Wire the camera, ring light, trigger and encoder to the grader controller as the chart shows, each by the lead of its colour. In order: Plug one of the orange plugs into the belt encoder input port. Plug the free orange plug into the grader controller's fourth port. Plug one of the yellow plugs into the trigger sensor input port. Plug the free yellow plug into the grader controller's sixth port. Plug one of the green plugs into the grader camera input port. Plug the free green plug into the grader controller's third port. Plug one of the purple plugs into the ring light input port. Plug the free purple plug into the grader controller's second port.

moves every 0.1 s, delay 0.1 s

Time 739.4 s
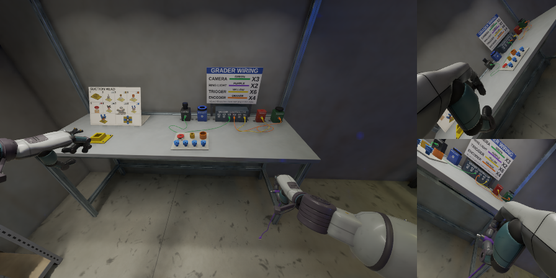C535 R587644355509593534511465593000t525542633i527569635m509556579e665587235 L377589354498591541454536419017t524468634i526416635m509446593e334515208

R500485500e495488494 L500484500e497486500
R500489499e494491494 L500488500e497489500
R500492499499500500500e495496494 L500493500e498491501
R500497499e495502494 L500497499499500500500e499494501
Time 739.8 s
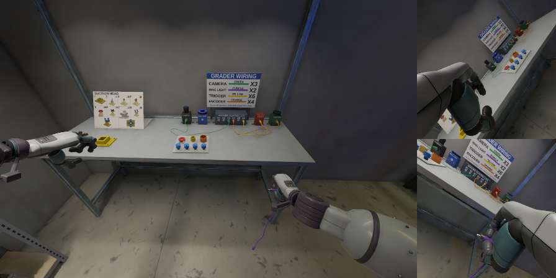C535 R587649359509594534511465593000t525542633i527569635m509556579e664591237 L377593359498591541454536419017t524468634i526416635m509446593e333519213

R500499499e497505495 L500499500e500496501
L500499500
R500500500
R500497501
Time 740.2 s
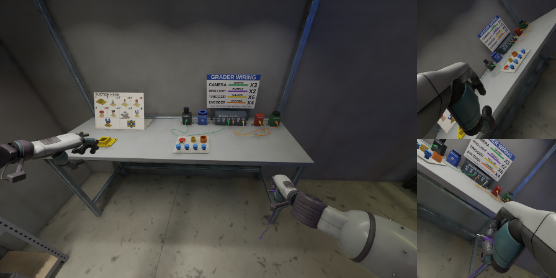C535 R587650360509594533511466593000t525542633i527569635m509556579e662594236 L377595359498592540454535418017t524468634i526416635m509446593e333519215

hold
hold
hold
hold
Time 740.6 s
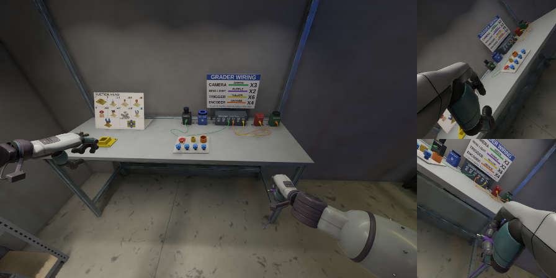C535 R587650360509594533511466593000t525542633i527569635m509556579e662594236 L377594359498591540454535418017t524468634i526416635m509446593e333519215

hold
hold
hold
hold
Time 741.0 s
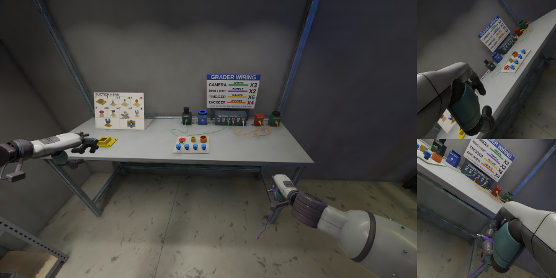C535 R587650360509594533511466593000t525542633i527569635m509556579e662594236 L377594359498591540454535418017t524468634i526416635m509446593e333519215

hold
hold
hold
hold
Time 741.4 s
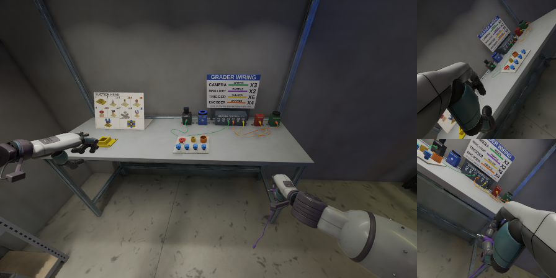C535 R587650360509594533511466593000t525542633i527569635m509556579e662594236 L377594359498591540454535418017t524468634i526416635m509446593e333519215

hold
hold
hold
hold
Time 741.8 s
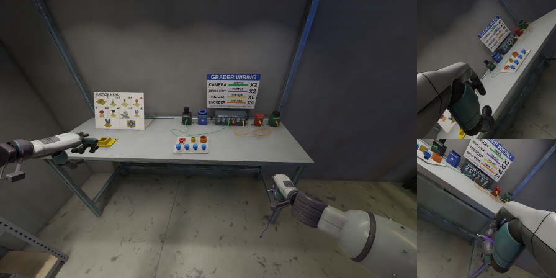C535 R587650360509594533511466593000t525542633i527569635m509556579e662594236 L377594359498591540454535418017t524468634i526416635m509446593e333519215

hold
hold
hold
hold
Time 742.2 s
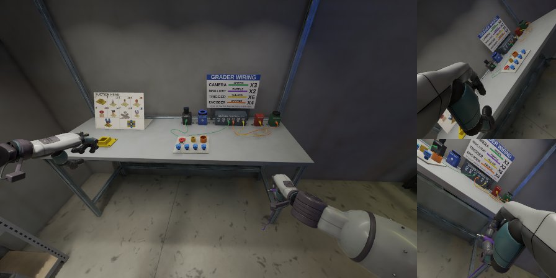C535 R587650360509594533511466593000t525542633i527569635m509556579e662594236 L377594359498591540454535418017t524468634i526416635m509446593e333519215

hold
hold
hold
hold
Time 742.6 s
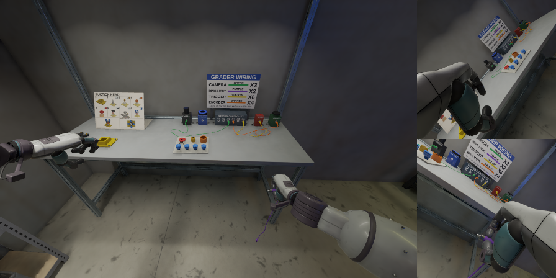C535 R587650360509594533511466593000t525542633i527569635m509556579e662594236 L377594359498591540454535418017t524468634i526416635m509446593e333519215

hold
hold
hold
hold
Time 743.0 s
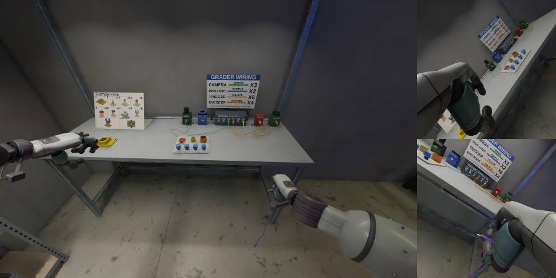C535 R587650360509594533511466593000t525542633i527569635m509556579e662594236 L377594359498591540454535418017t524468634i526416635m509446593e333519215

hold
hold
hold
hold
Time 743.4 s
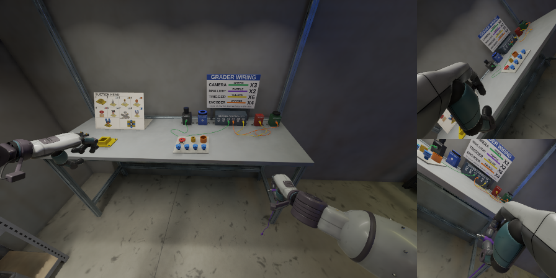C535 R587650360509594533511466593000t525542633i527569635m509556579e662594236 L377594359498591540454535418017t524468634i526416635m509446593e333519215

hold
hold
hold
hold
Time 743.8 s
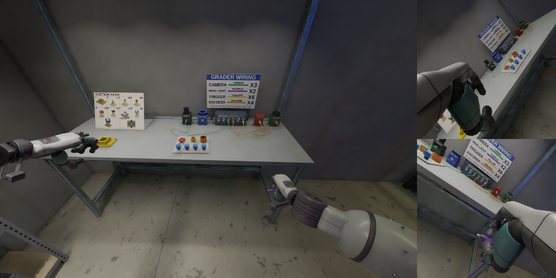C535 R587650360509594533511466593000t525542633i527569635m509556579e662594236 L377594359498591540454535418017t524468634i526416635m509446593e333519215

hold
hold
hold
hold
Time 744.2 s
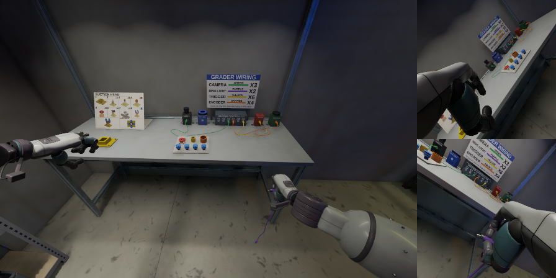C535 R587650360509594533511466593000t525542633i527569635m509556579e662594236 L377594359498591540454535418017t524468634i526416635m509446593e333519215

hold
hold
hold
hold
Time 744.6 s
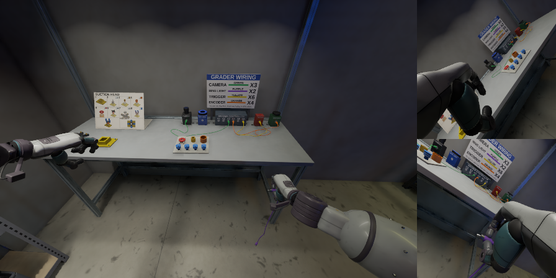C535 R587650360509594533511466593000t525542633i527569635m509556579e662594236 L377594359498591540454535418017t524468634i526416635m509446593e333519215

hold
hold
hold
hold
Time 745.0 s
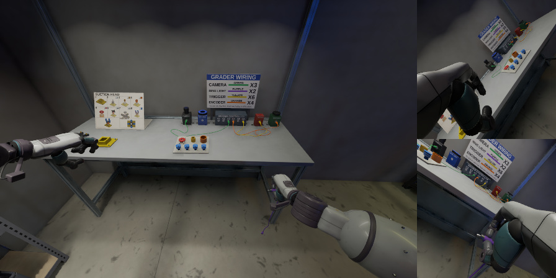C535 R587650360509594533511466593000t525542633i527569635m509556579e662594236 L377594359498591540454535418017t524468634i526416635m509446593e333519215

hold
hold
hold
hold
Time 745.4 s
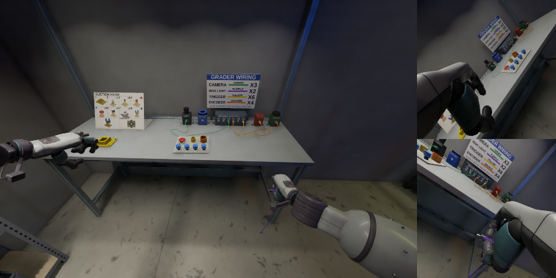C535 R587650360509594533511466593000t525542633i527569635m509556579e662594236 L377594359498591540454535418017t524468634i526416635m509446593e333519215

Rt501511495i502489494
hold
hold
hold
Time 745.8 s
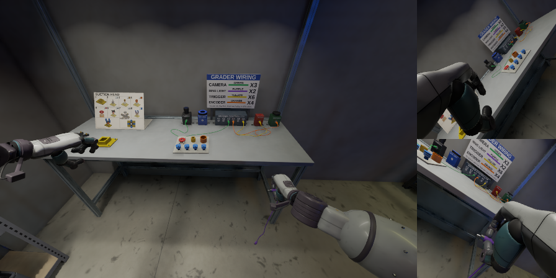C535 R587650360509594533511466593000t524542633i527569635m509556579e662594236 L377594359498591540454535418017t524468634i526416635m509446593e333519215

hold
hold
hold
R499493500498498498500
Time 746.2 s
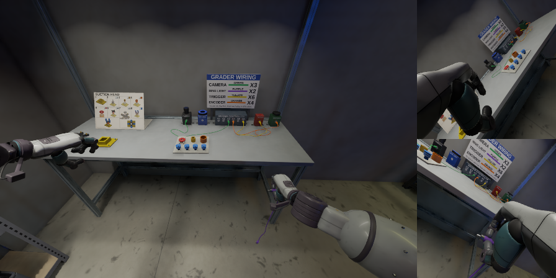C535 R587650360509594533511466593000t524542633i527569635m509556579e662594236 L377594359498591540454535418017t524468634i526416635m509446593e333519215

R499485500496497496500
R498473500494495493500
R497464499492494491500
R496451499490493490500
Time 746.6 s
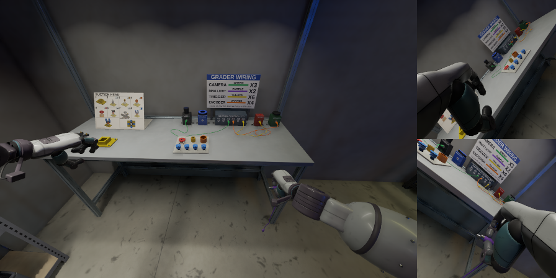C535 R587642360514595528504471596000t524542633i527569635m509556579e663591239 L377594359498591540454535418017t524468634i526416635m509446593e333519215

R496443499488492490500
R495438499488493490500e498480533
R495437499489495490500
R495436499491496492500
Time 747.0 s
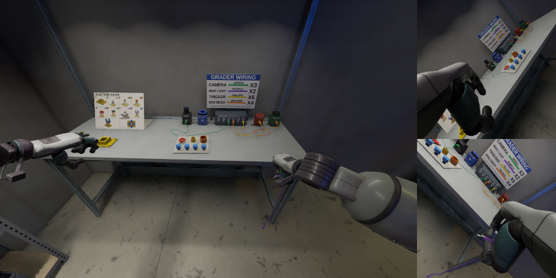C535 R585618358526595515491487599000t524542633i527569635m509556579e663584250 L377594360498591540454535418017t524468634i526416635m509446593e333519215

R496438498492497493500
R497436498494498494500
R496436498495499495500e490482537
R496436497496500496500
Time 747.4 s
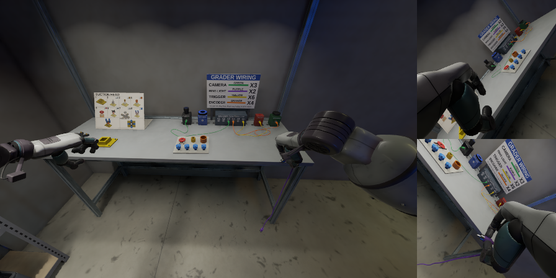C535 R584591357534594508486497599000t524542633i527569635m509556579e660578264 L377594360498591540454535418017t524468634i526416635m509446593e333519215

R496437497497500497500
R497437496
R497437495500501500500
R497439495502503500500
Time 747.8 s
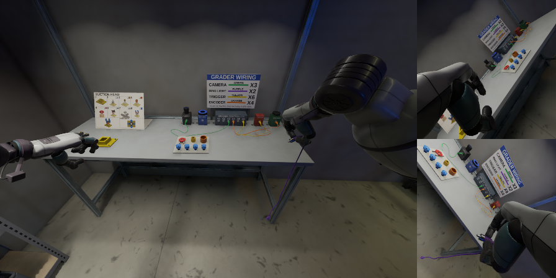C535 R583564355537593505485500599000t524542633i527569635m509556579e656569277 L377594360498591540454535418017t524468634i526416635m509446593e333519215

R498443495504505501500e492468521
R497445494506507502500e500455511
R498445493508508503500e505447502
R498445492509509504500e505446498
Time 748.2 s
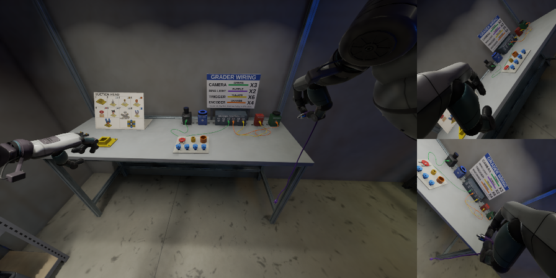C535 R581540352535593509493493600000t524542633i527569635m509556579e653555285 L377594360498591540454535418017t524468634i526416635m509446593e333519215

R498445492511511505500e504448495
R498446492513512506500e503450492
R498446492514513508500e503450488
R498448492515514509500e502450485
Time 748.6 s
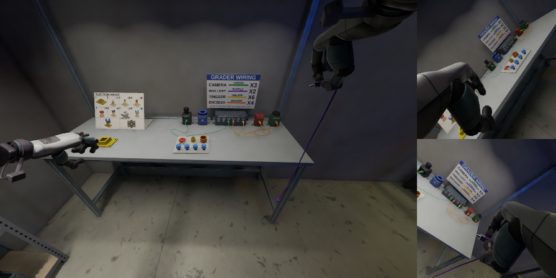C535 R580517349530593520511476596000t524542633i527569635m509556579e655533284 L377594360498591540454535418017t524468634i526416635m509446593e333519215

R498450492515514509500e501454485
R499456493514513509500e499461487
R499463494512511509500e499468486
R499469496511509508500e499473487
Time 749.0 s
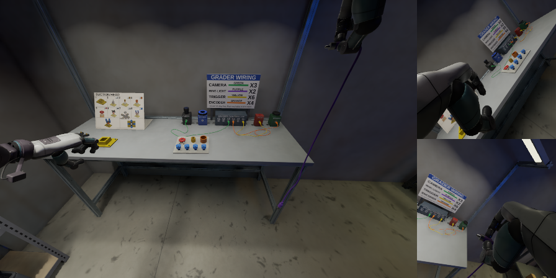C535 R579497347523591534534460585000t524542633i527569635m509556579e655515279 L377595360498591541454535418017t524468634i526416635m509446593e333519215

R500477497508507507500e499481490
R500481497507506506500e498485493
R499484497505504504500e499487494
R499492498503503503500e499492497
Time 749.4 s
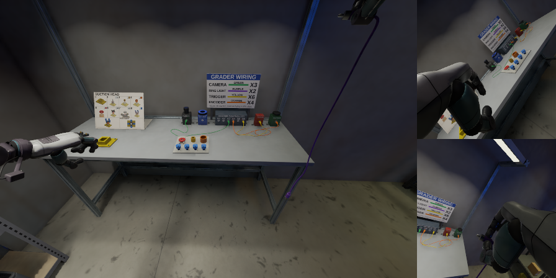C535 R579487345518589542547455576000t524542633i527569635m509556579e655504273 L377594359498591541454535418017t524468634i526416635m509446593e333518215

Re499495498
R500499501
hold
hold
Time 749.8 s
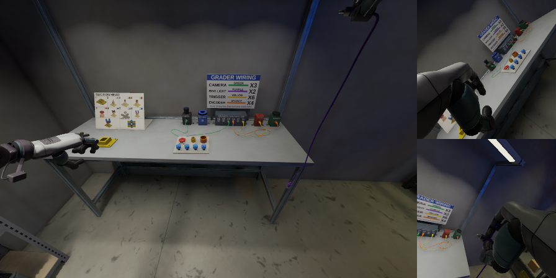C535 R579486345517588544549454574000t524542633i527569635m509556579e654502273 L377595360498591540454535418017t524468634i526416635m509446593e333519215

hold
hold
B501500500
B505500500
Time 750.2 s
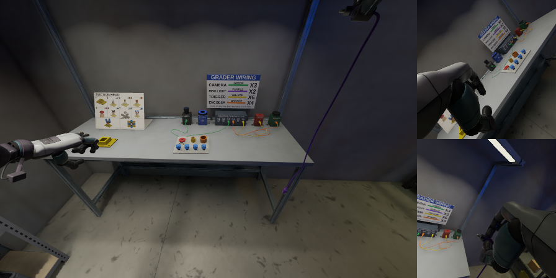C535 R579486345517588544549454574000t524542633i527569635m509556579e654502273 L377595360498591540454535418017t524468634i526416635m509446593e333519215

B514500500
B524499500
B533499500
B542499500
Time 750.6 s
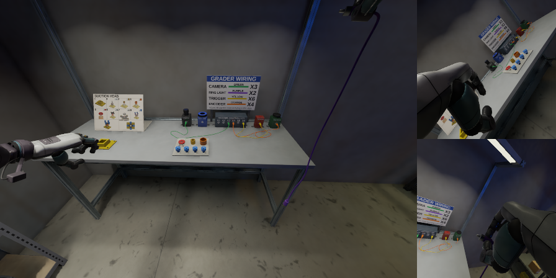C535 R579485345517588544549454574000t524542633i527569635m509556579e654503272 L377594360498591541454536419017t524468634i526416635m509446593e333519215

B549499500
B556498500
B561498500
B565498500
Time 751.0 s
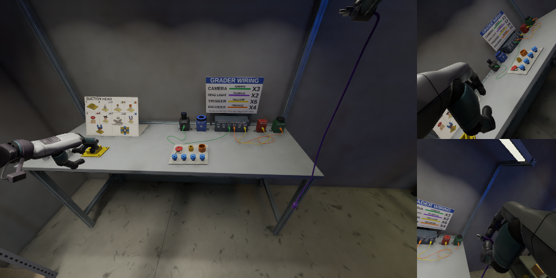C535 R579485345517588544549454574000t524542633i527569635m509556579e654503270 L377594360498591541454535418017t524468634i526416635m509446593e332519212

B568498500
B570498500
B570498500
B569498500
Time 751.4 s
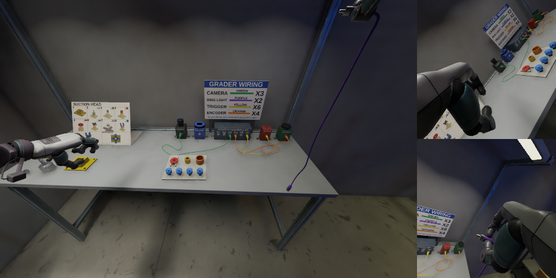C535 R579486345517588544549454574000t524542633i527569635m509556579e654503269 L377595360498591540454535418017t524468634i526416635m509446593e332519211

B567498500
B564498500
B559498500
B553499500
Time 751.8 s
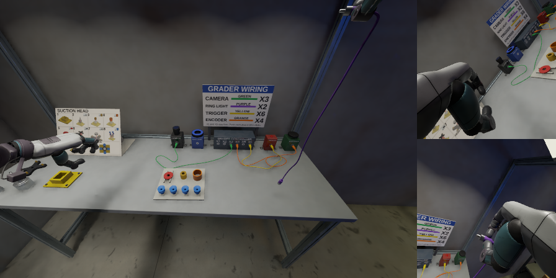C535 R579486345517588544549454574000t524542633i527569635m509556579e654502269 L377595360498591540454535418017t524468634i526416635m509446593e332519212

B546499500
B538499500
B529499500
B520499500
